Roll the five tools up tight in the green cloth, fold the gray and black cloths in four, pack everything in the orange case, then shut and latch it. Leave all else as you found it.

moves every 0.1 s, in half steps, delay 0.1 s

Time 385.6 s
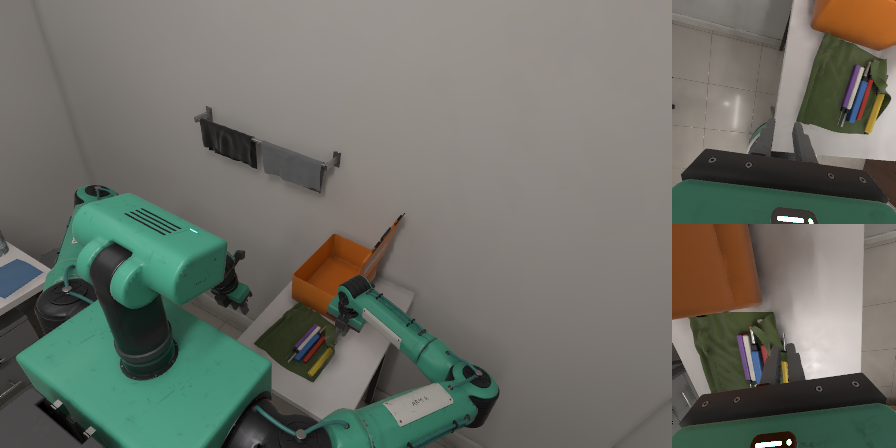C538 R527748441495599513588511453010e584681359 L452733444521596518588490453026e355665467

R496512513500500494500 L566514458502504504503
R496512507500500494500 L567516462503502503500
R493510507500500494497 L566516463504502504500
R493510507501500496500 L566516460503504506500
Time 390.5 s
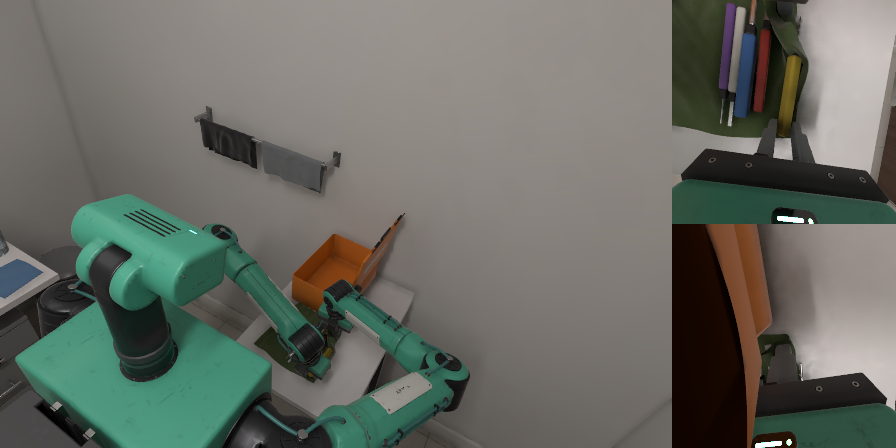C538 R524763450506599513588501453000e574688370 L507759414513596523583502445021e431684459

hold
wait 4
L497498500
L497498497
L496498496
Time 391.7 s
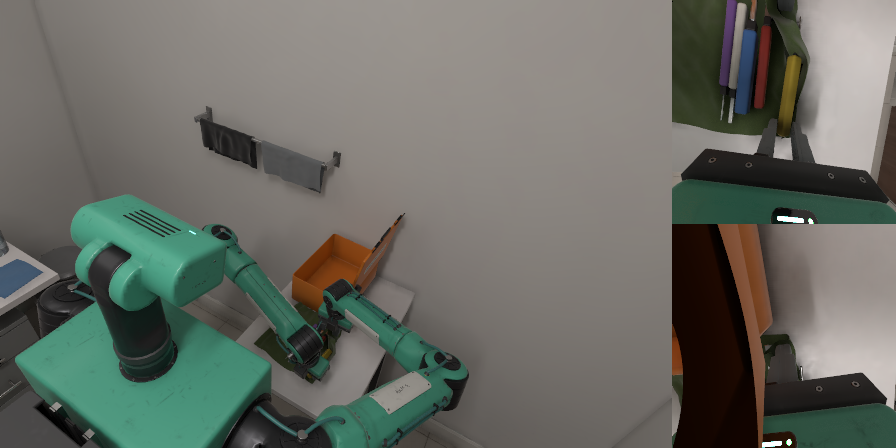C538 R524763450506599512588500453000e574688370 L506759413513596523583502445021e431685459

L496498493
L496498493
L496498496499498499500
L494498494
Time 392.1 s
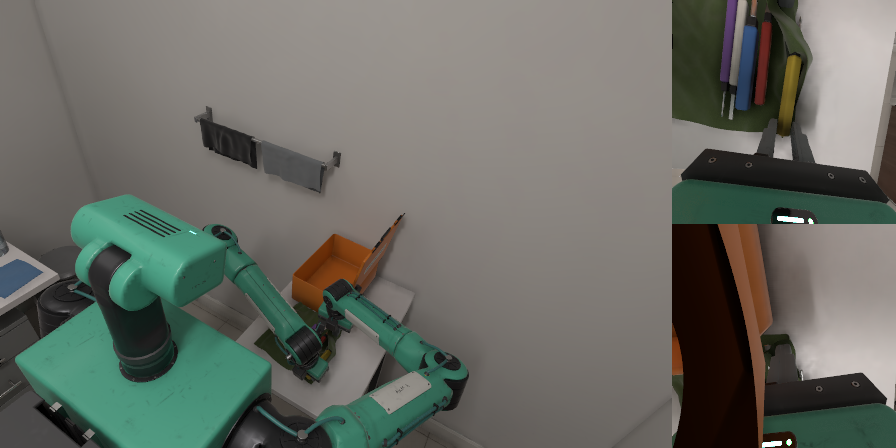C538 R524763450506599512588500453000e574688370 L506759412513596523584502445021e432685459

L494498494
L496498493
L496498493
L494498492499502501500
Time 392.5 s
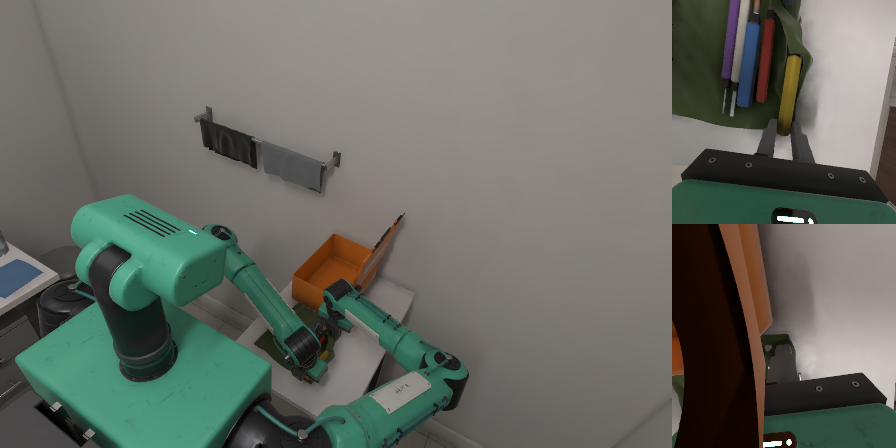C538 R524763450506599512588500453000e574688370 L505758412513596523584502446021e431685459

L494496492
hold
hold
hold
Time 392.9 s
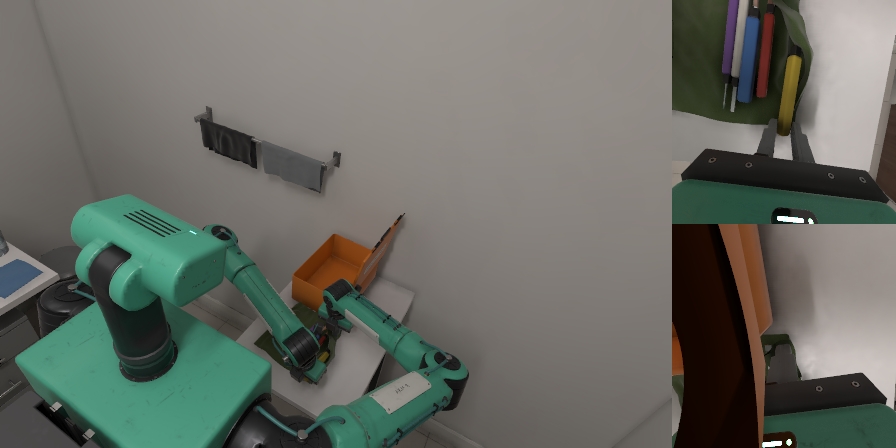C538 R524763450506599512588500453000e574688370 L504758410512597523584502445021e431685459

L499500501
hold
hold
L499500501
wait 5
L497500497
L494500492
L493498490
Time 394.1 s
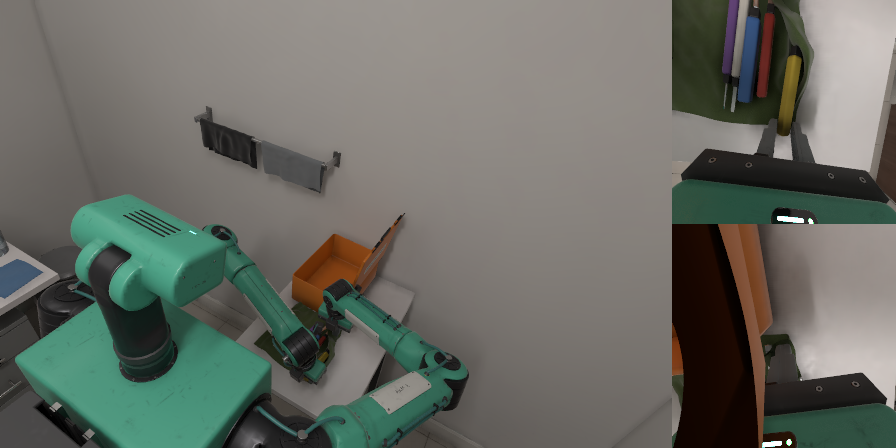C538 R524763450506599512588500453000e574688370 L504758410513597523584502445021e431685459

L493498490
L493498490
L493498487
L491498486
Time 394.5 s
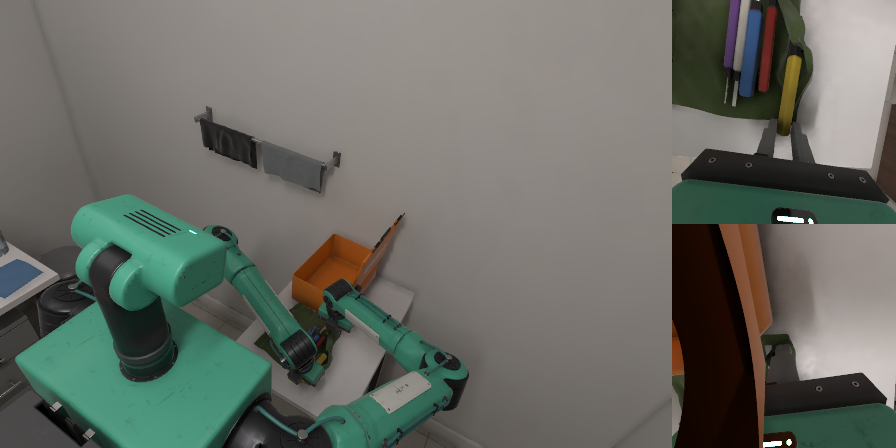C538 R524763450506599512588500453000e574688370 L503758408512596523584502446021e432685459

L491498489500500500500
L493498490
R501522499 L494498492
L494498492
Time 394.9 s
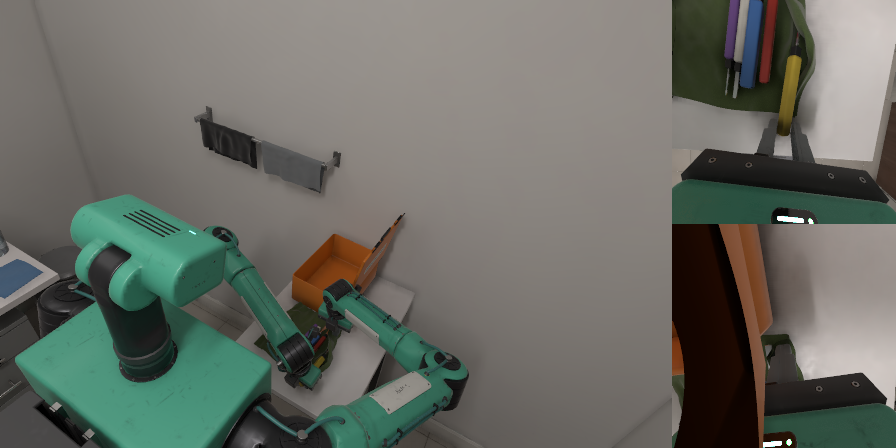C538 R524763450507599512588500453000e574688370 L501758406512597523584502446021e432686458

L493498490
L493498490
L494498492
L493498493
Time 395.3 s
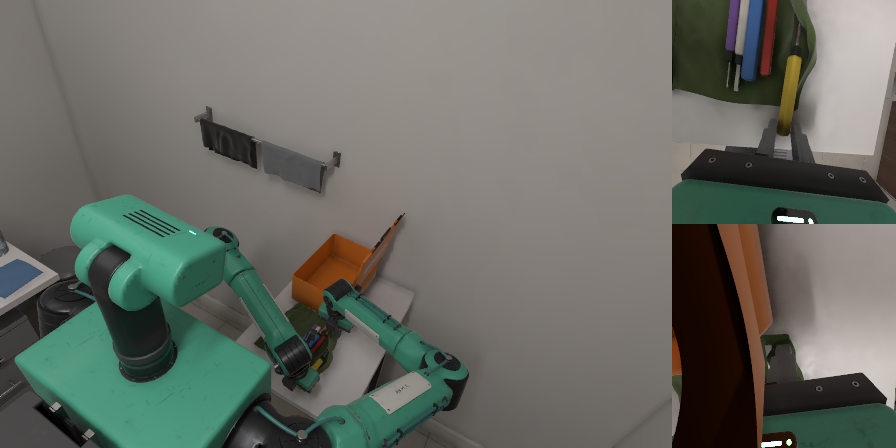C538 R524763450506599513588500453000e574688370 L500758403512597523584502446021e433686458

L493496493
L494492494
L497490494
L496490496
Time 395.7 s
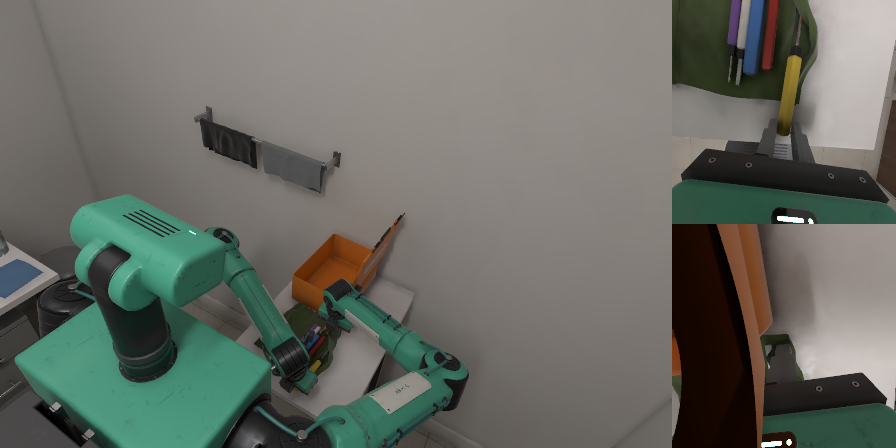C538 R524763450506599512588500453000e574688370 L498757402512597523584502446021e433686458

L496490496
L497492497
hold
L499498499
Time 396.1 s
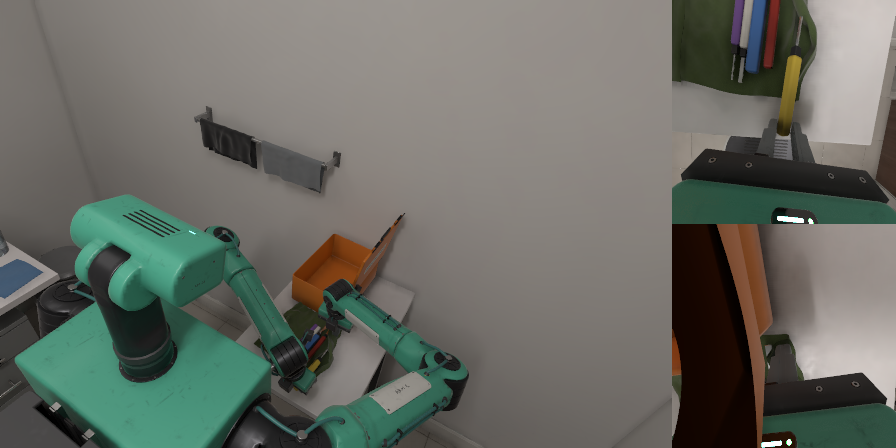C538 R524763450506599512588500453000e574688370 L498755401512597523584502446021e433685458

hold
hold
R501508496 L495490509
R501494493 L488482516
R501482493 L485478519
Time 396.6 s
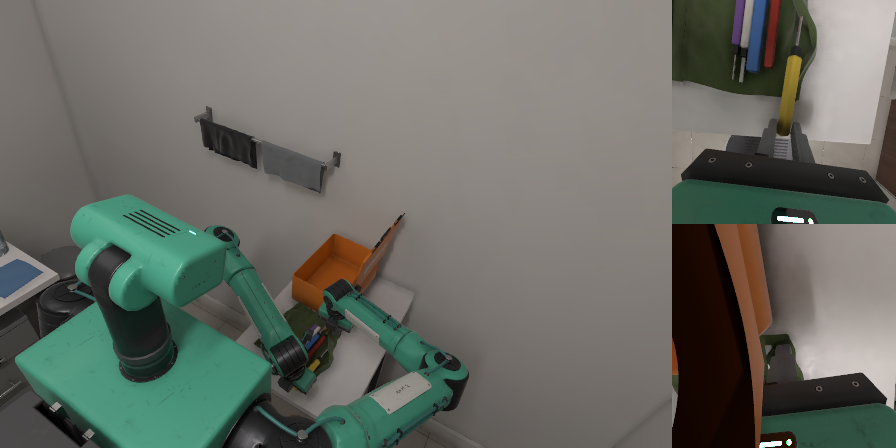C538 R525763450506599512588500453000e574688370 L498754401512597523584502446021e433685459

R498470493501502499510 L482478519501502501500
R498472493500502500506 L468486525
R497482494499500501508 L456496535500500500500
R497488494497500500500 L451502542
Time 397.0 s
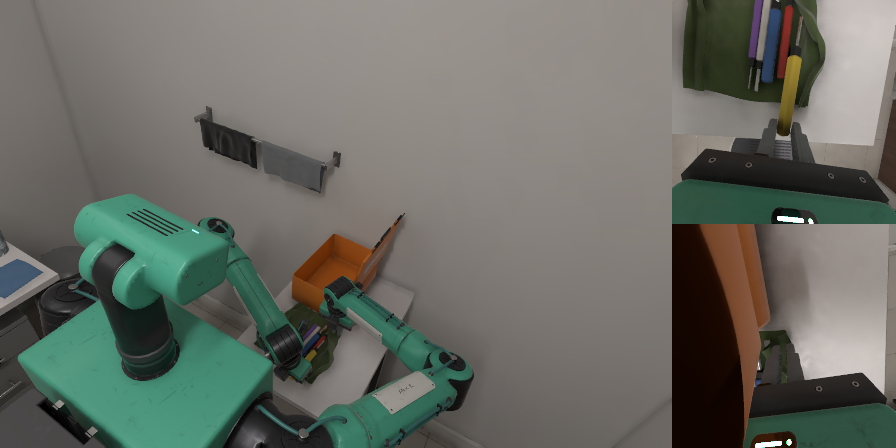C538 R525758449507599512588500452002e576686369 L493750406512597523583503445021e427681462

R497488494496500502508 L450502544e431498523
R497486494 L450502541e430496521
R498486493497500500500 L451502539
R498488493496500502500 L453502541
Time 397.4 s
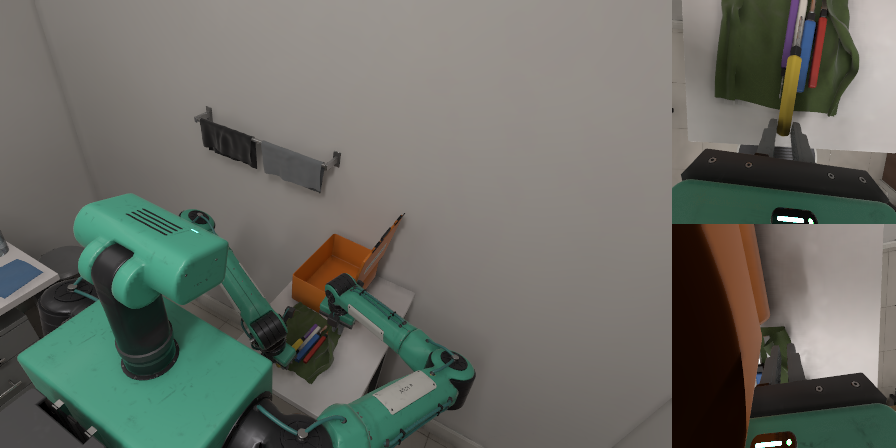C538 R525756448505599510588500452010e576685369 L482750416512597523583502445021e412679468

R498490493497500503507 L454504539
R498492496499500501500 L468512525
R497494494497500500504 L483520509
R497494494496500502500 L490524504
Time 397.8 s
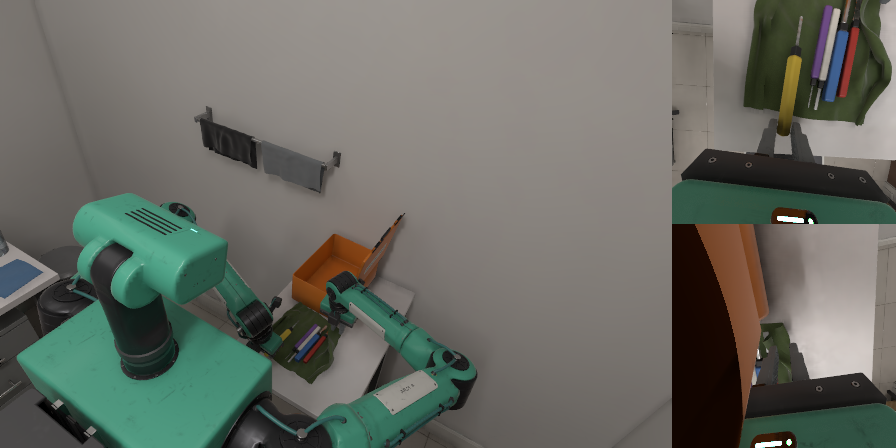C538 R525754447504600508588500452017e577684369 L473752424512597523583502445021e399677470

R496494496497500503505 L493526504
L492526503
R496496496499500501500 L492522503500500500511
L494512503
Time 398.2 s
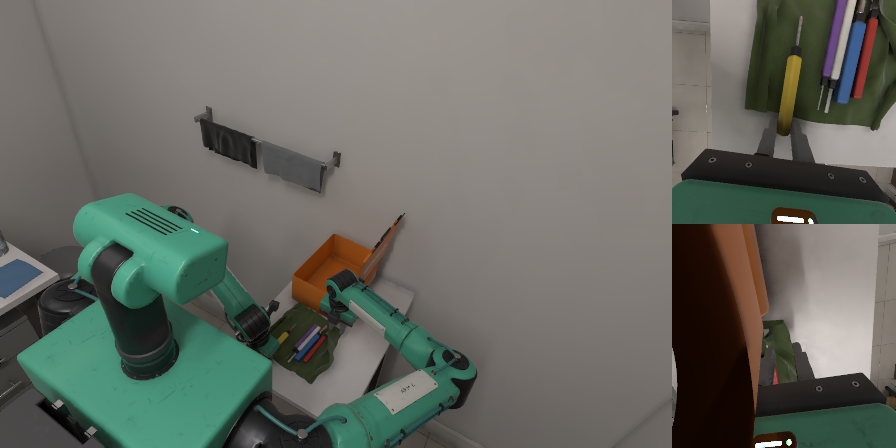C538 R524753446503600506588500452026e577684369 L472758425512597523583503445021e397680470

hold
L499500499
hold
hold
R497498497 L499494499
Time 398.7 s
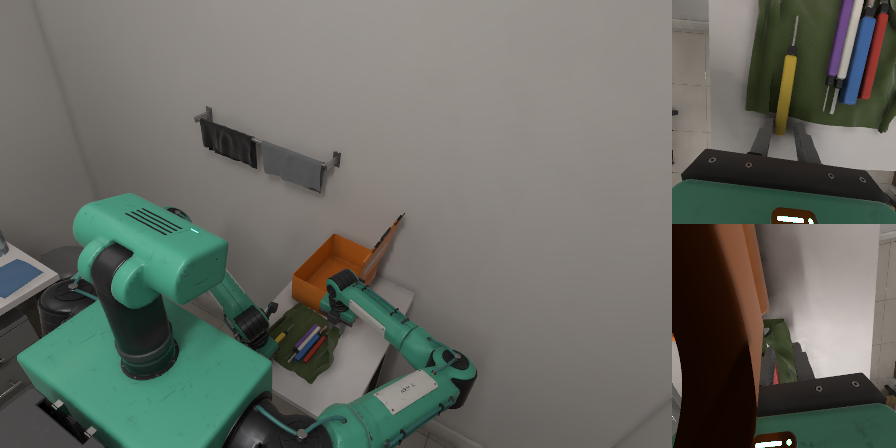C538 R524753446502600505588500452026e577684369 L471760425512597523583503445032e396681470

R491498495497500500500 L496476499500498500503
R487498490494500503500 L493458499499496499500
R484498488494500503500 L490450499500496497500
R483500486494500503500 L487452502501496499500
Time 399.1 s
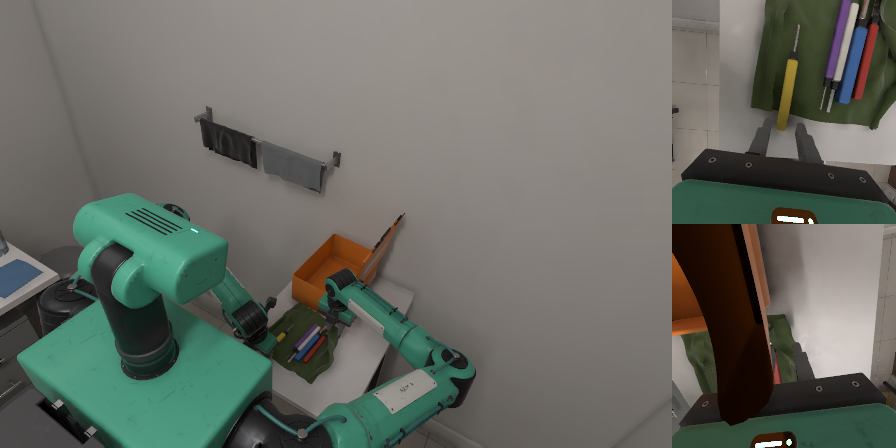C538 R522752445501600503588500452026e576684370 L470753426512597522585502447035e395679470

R481500488 L473460513499496499500
R483502486499502501500 L460468531496496496500
R481502485e497498506 L451472539497498494497
R481502485500502500500e499498504 L449474539497498494500
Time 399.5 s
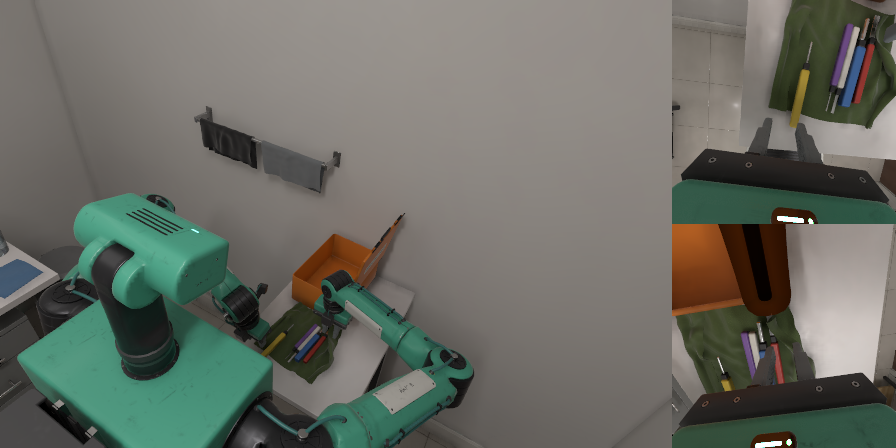C538 R518753442500600500587500451026e576685370 L463745430514597521586499449035e385673471

R483502486 L450474538497498494500
R484504485500502500500 L453472538497498494500
R484502485 L453472538497498494500
R483502483500502500500 L453474538497498494500
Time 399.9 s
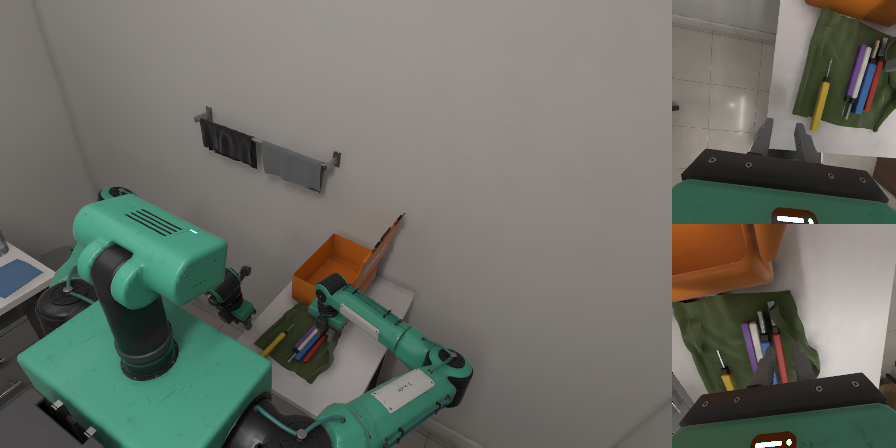C538 R514754439500600500587500450026e575685370 L452739439518596519586493450032e364667469

R483502483500504500500 L451474539497498494500
R484502485 L451472539497498494497
R484502485500502500500 L453472538497496494497e421478461
R486504486500502500500 L458474535497496494500
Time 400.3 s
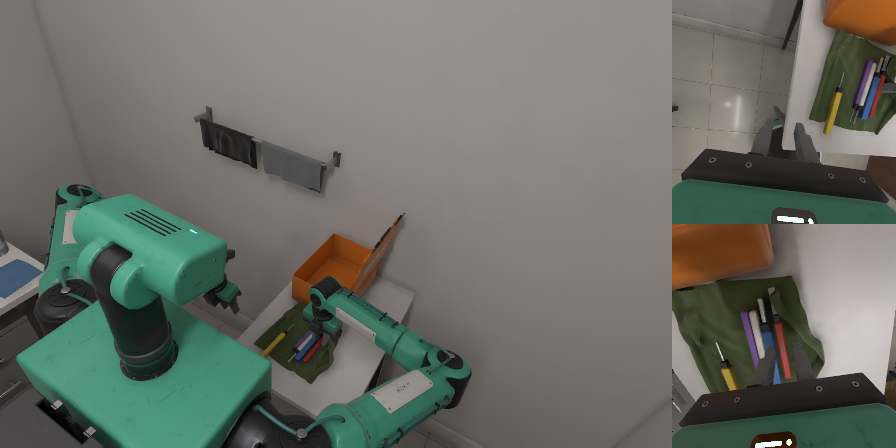C538 R511755436500600500586500449026e575687370 L441734448522596517587488452029e343663462

R491502492 L475484520
L492494506
hold
hold
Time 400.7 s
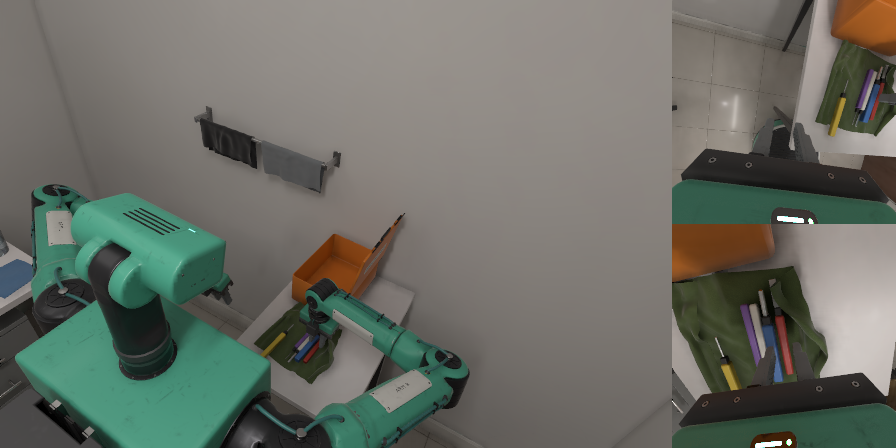C538 R509755435500600500585500448026e575687370 L436731452524596516587486453029e333660456

hold
hold
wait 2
R501500496 L503498494
hold
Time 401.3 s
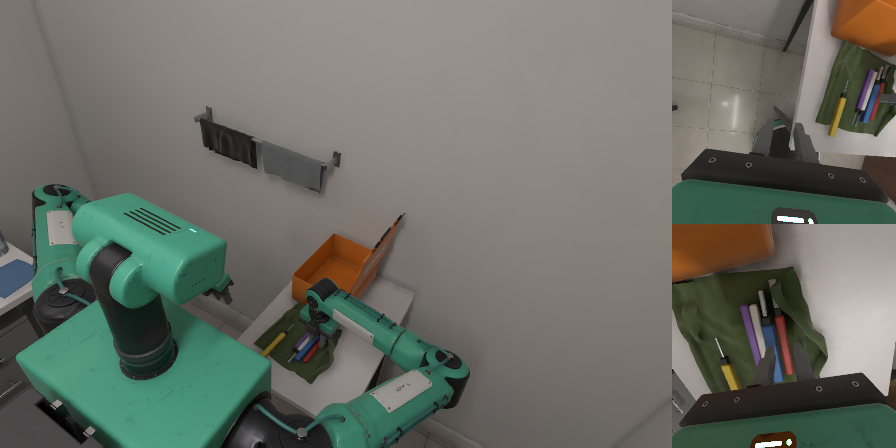C538 R509755435500600500585500448026e575687370 L436731452524596516587486453029e333660456

L501496496
R501498499
L500498497
R501498499500500500497
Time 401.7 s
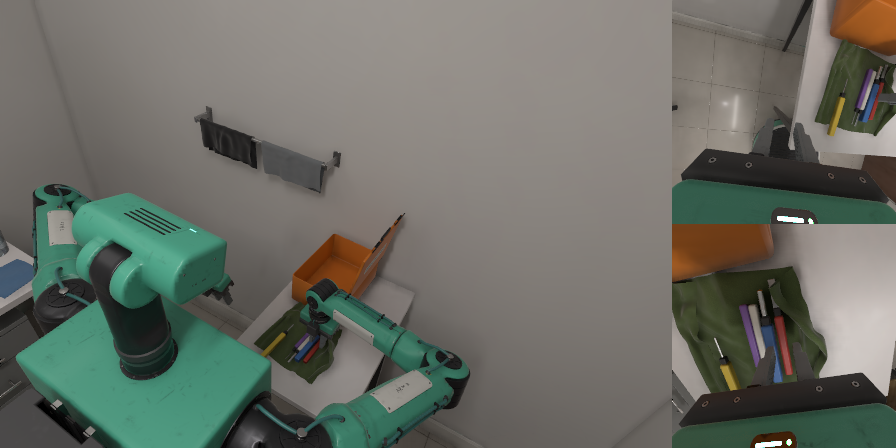C538 R509755435500600500585500448026e575687370 L437731452524596516587486453029e334660456

R503502494
R505508491
R508512489500502500500
R510512490
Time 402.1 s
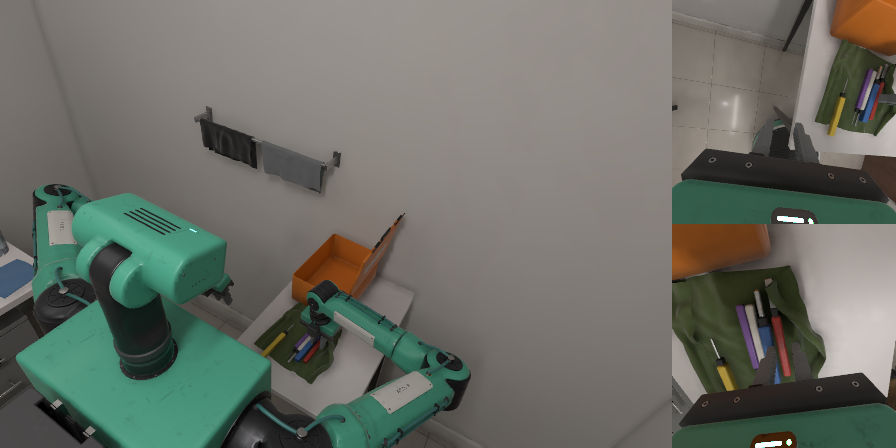C538 R510757434500600500585500448023e575688370 L437731452524596516587486453029e334660456

R506508494
R501502496500500500497
R500498497
hold
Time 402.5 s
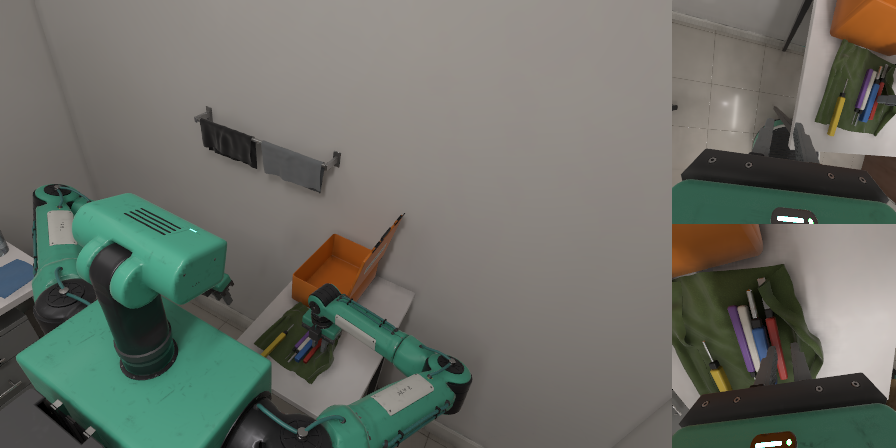C538 R511758433500600500585500447020e576689368 L437731452524596516587486453029e334660456

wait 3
R500502497
hold
R500502497
hold
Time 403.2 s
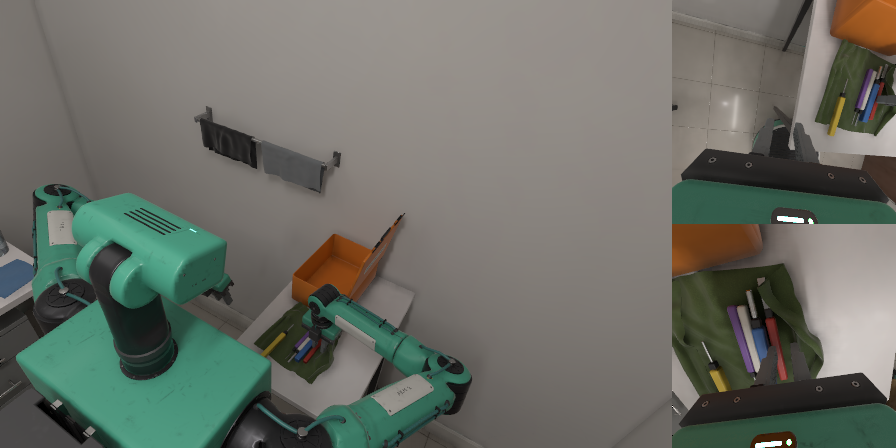C538 R511759433500600500585500447020e576689368 L437731452524596516587486453029e334660456

R501500499
R501500499
R504500496
R506500494
R507500493
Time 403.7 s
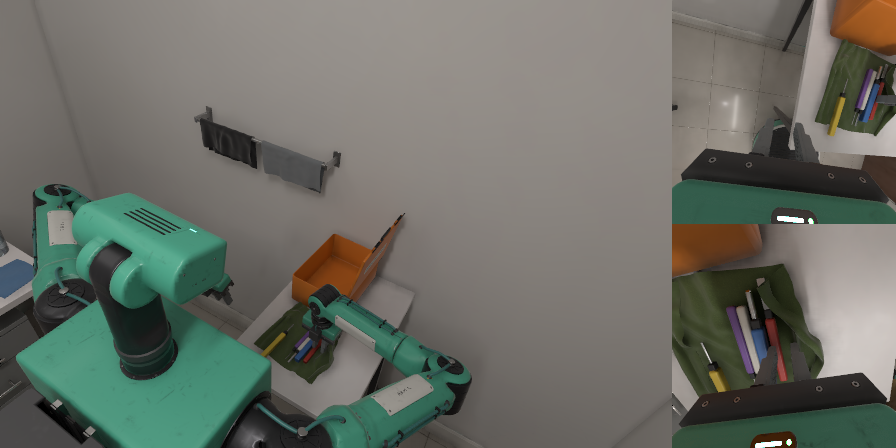C538 R511759433500600500585500447020e576689368 L437731452524596516587486453029e334660456

R507500493
R508500494
R507500496
hold
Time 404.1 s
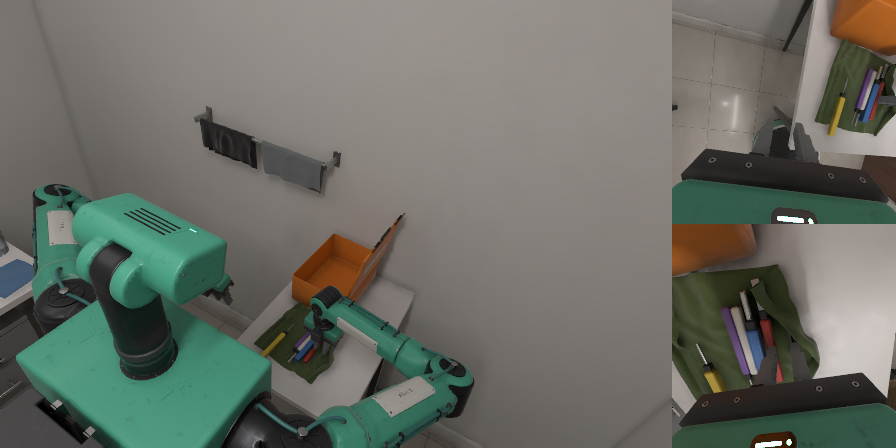C538 R513760432500600500585500447020e577689366 L437731452524596516587486453029e334660456

hold
hold
R490496502
R485496505
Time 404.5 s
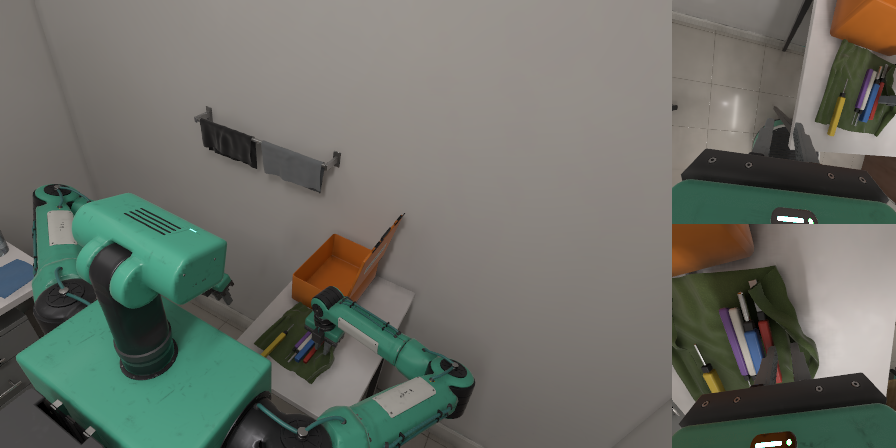C538 R513760432500600500585500447020e577689366 L437731452524596516587486453029e334660456

R489500503
R497504500
hold
hold
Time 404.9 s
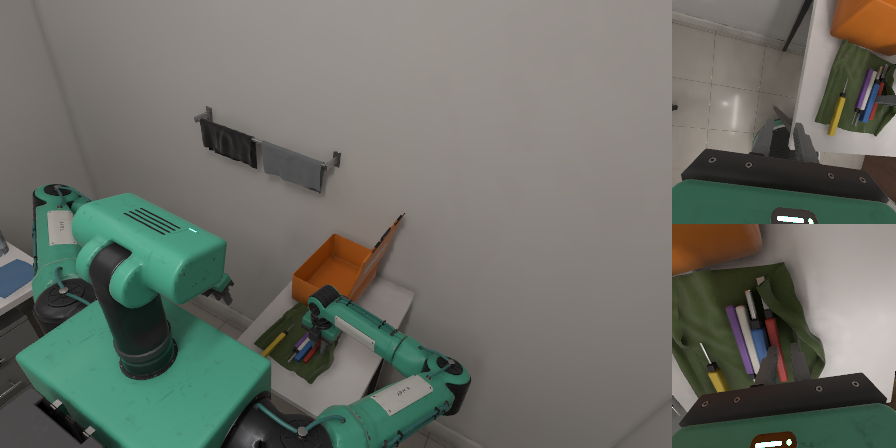C538 R511760433500600500585500447020e575690368 L437731452524596516587486453029e334660456

R504502496
R506502494
R508502494
R508502494
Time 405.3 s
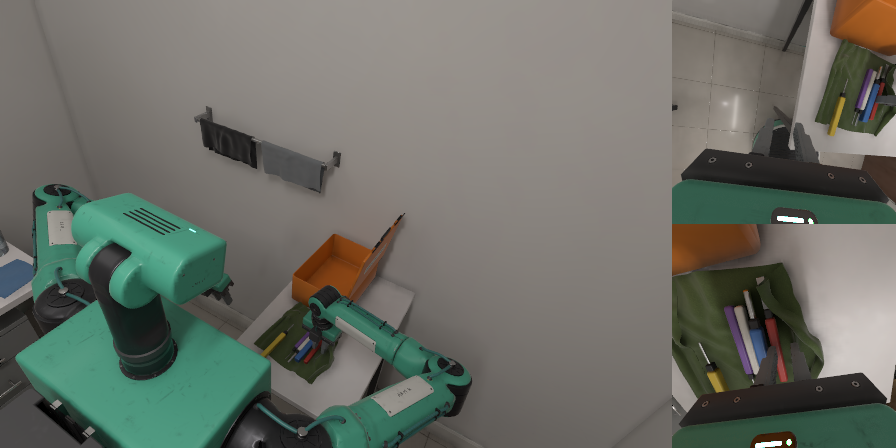C538 R511760433500600500585500447020e576690367 L437731452524596516587486453029e334660456

R510502493
R508502491
R506502494
hold
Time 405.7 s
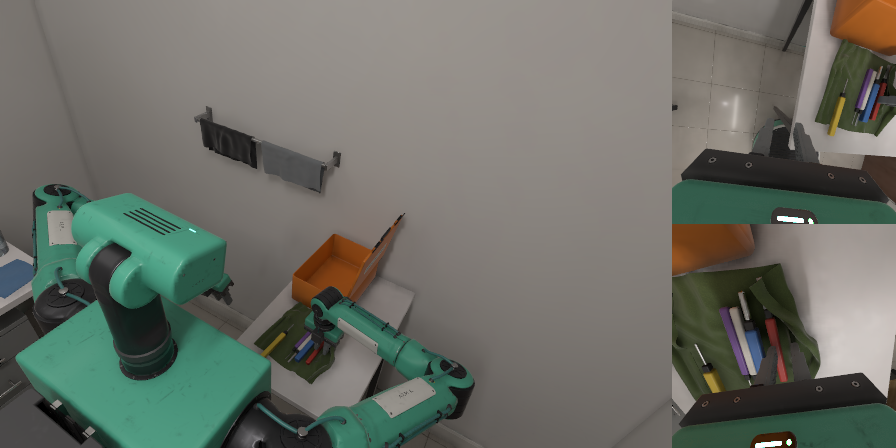C538 R513760432500600500585500447020e577689366 L437731452524596516587486453029e334660456

hold
hold
R501496499
R500492497
R496492499
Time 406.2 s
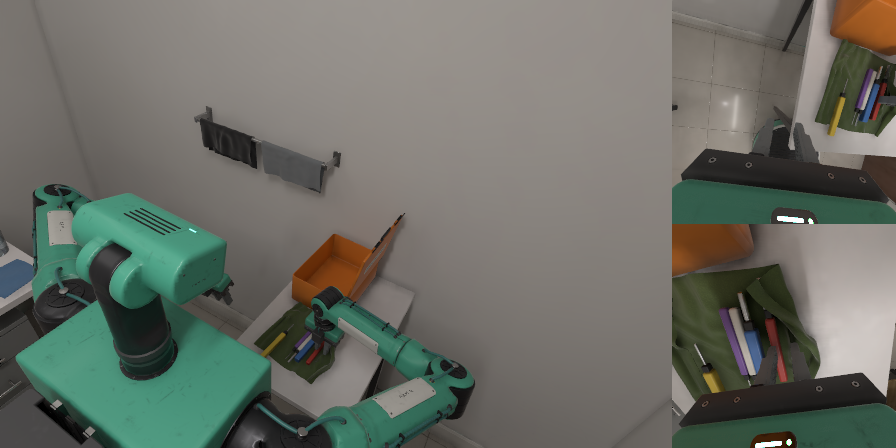C538 R513759432500600500585500447020e577689366 L437731452524596516587486453029e334660456

R493494502
R492498503
R493500502
R497504500
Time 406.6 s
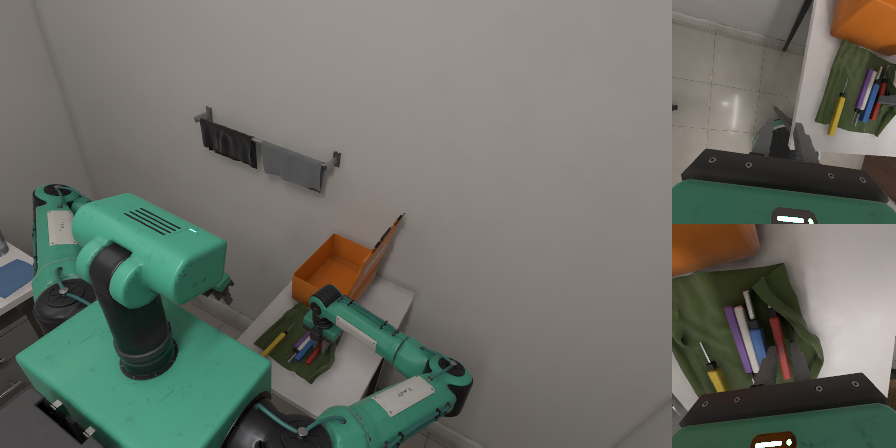C538 R512759433500600500585500447020e576689367 L437731452524596516587486453029e334660456

R499508499
R500512497
R500512497
hold
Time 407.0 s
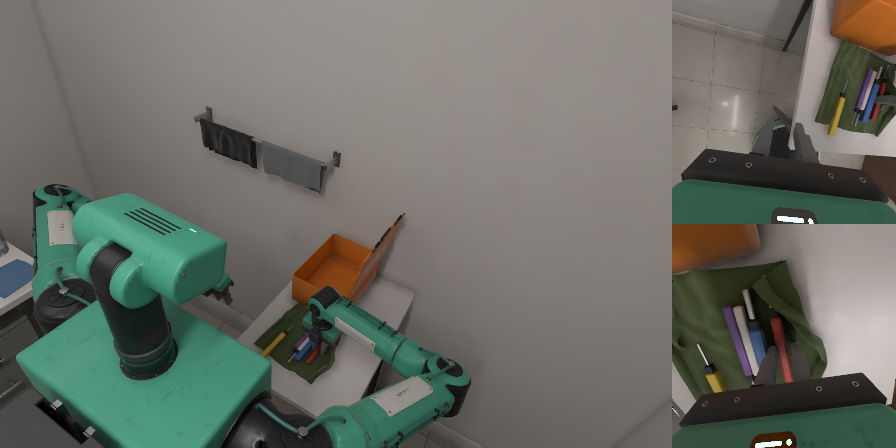C538 R511761433500600500585500447020e575690368 L437731452524596516587486453029e334660456

hold
hold
R501498499501500499494
hold
R500498497501500501494
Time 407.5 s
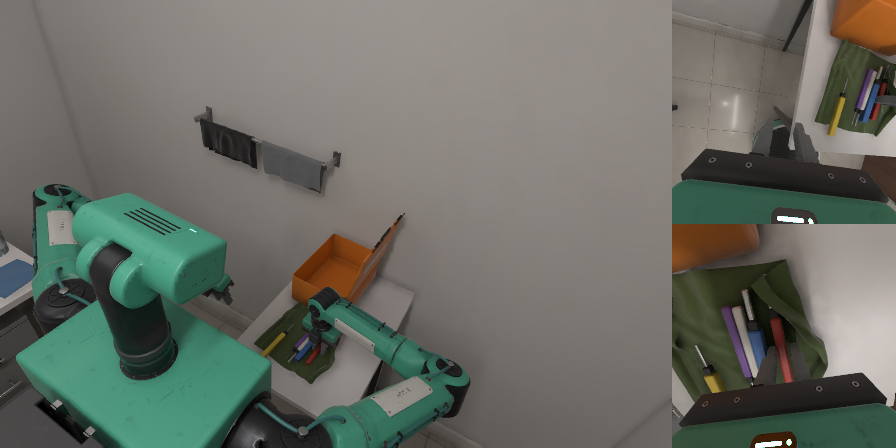C538 R511762433501600500585500447017e575691368 L437731452524596516587486453029e334660456

R500498497501500501495
R501498499500500500500
hold
hold
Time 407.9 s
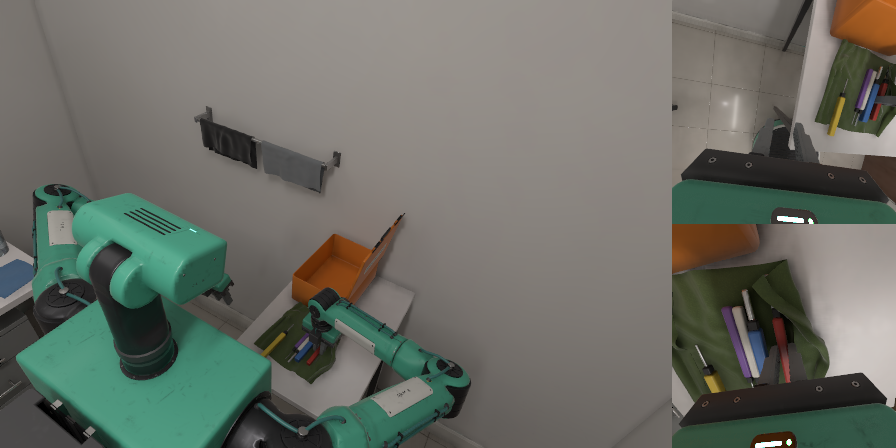C538 R511762433500600500585500447013e575691367 L437731452524596516587486453029e334660456

hold
hold
R496496499
R493492502
R493490502
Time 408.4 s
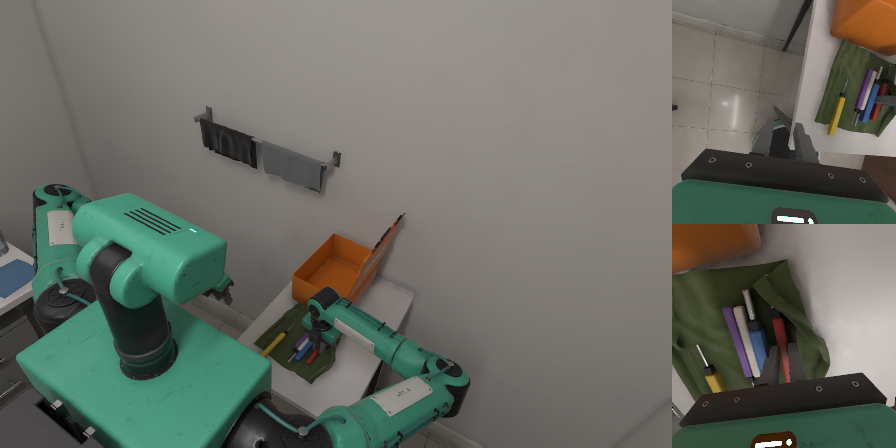C538 R511761433500600500585500447013e575691368 L437731452524596516587486453029e334660456

R493490502
R493484499
R497478497
R497474497
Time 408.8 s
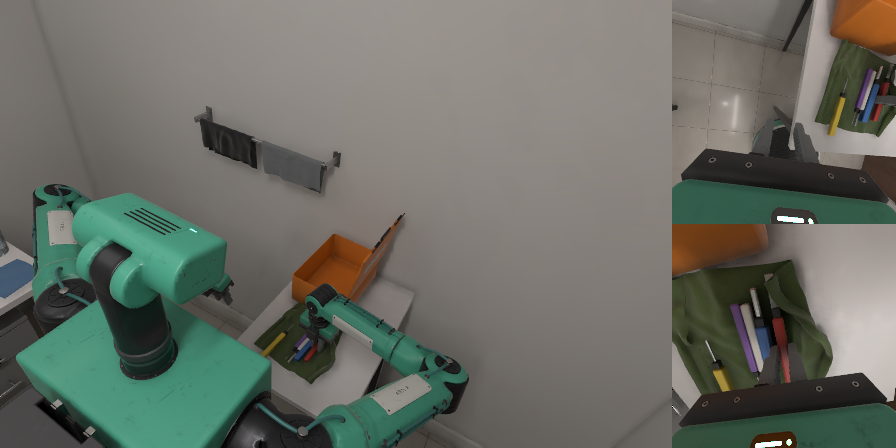C538 R509758434500600500585500447013e574690369 L437731452524596516587486453029e334660456

R494476497
R484484502499500501500e493490516
R478494506499502501500
R475500509
